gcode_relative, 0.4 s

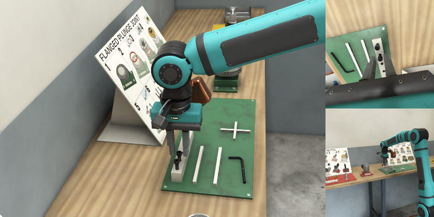R 738 -41 868, 0 0 -100, 100 -9 0, 22. Camera 654 687 1427, 13 -85 -51, -99 -11 -8

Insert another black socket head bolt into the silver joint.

G91 G1 X1.0 Y-0.7 Z0.5
